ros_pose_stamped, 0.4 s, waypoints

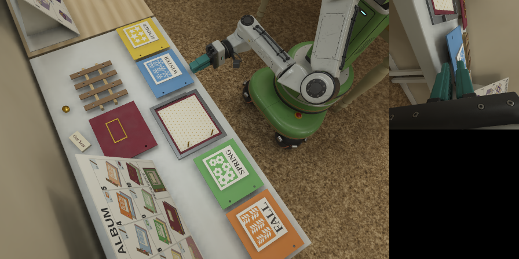R 728 -87 29, 98 0 -20, 20 0 98, 12. Base. Camera 1069 420 773, -26 -34 -90, -87 50 6
pose: {position: {x: 0.7284, y: -0.0867, z: 0.0285}, orientation: {x: 0.547, y: 0.549, z: 0.447, w: 0.447}}
gripper: {position: 0.0124}
base: {forward: 0.0000, left: 0.0000, turn_left: 0.000}

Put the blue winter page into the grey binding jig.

pose: {position: {x: 0.7532, y: -0.0869, z: 0.0221}, orientation: {x: 0.527, y: 0.532, z: 0.469, w: 0.468}}
base: {forward: 0.0000, left: -0.0001, turn_left: 0.000}
